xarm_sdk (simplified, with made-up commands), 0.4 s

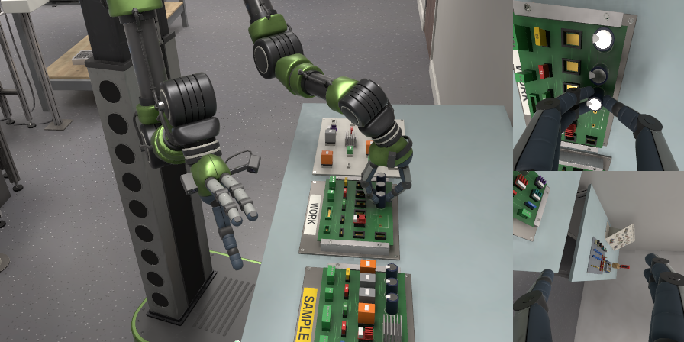R 460 -582 257, 67 -62 -41, 30 -28 91, 126, tips 0 -75 146, 12 74 147, -12 74 147. L 579 -126 47, -9 -2 -100, 96 25 -9, 11, tips 0 13 144, 12 -15 146, -12 -16 146. Base. Camera 775 -1138 787, -37 75 -54, 91 40 -8
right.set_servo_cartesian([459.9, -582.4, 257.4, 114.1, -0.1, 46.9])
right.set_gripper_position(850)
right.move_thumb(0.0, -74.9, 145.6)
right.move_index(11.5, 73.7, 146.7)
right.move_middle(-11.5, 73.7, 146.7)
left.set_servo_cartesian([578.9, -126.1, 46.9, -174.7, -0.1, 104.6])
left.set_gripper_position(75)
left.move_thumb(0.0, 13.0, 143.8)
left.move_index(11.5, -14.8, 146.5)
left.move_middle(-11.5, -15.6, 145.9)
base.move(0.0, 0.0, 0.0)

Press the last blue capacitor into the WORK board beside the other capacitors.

right.set_servo_cartesian([459.5, -582.4, 257.2, 114.2, -0.1, 46.9])
right.move_index(11.5, 73.6, 146.8)
right.move_middle(-11.5, 73.6, 146.8)
left.set_servo_cartesian([576.7, -126.6, 45.0, -174.5, -0.2, 104.6])
left.set_gripper_position(106)
left.move_thumb(0.0, 15.5, 143.9)
left.move_index(11.5, -17.0, 146.6)
left.move_middle(-11.5, -17.8, 146.0)
base.move(-0.1, 0.0, 0.0)
